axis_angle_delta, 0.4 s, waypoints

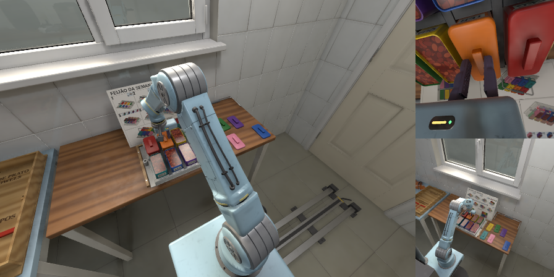R 608 87 84, -1 0 -100, 0 100 0, 23. Base. Camera 11 148 660, 61 -32 -72, -46 -89 0

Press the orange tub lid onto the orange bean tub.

position: -0.3 -3.3 2.7; rotation: 0.29 -0.82 -0.50 0.9; gripper: 2.5
base: 0.0 0.0 0.0
